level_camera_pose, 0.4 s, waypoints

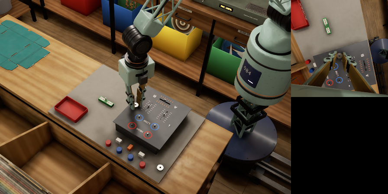R -4 1054 898, 0 100 0, 86 0 51, 24. Base. Camera 1154, 3 75 66, 100 -4 0
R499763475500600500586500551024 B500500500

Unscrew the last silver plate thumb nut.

R499763474500600500537500593000
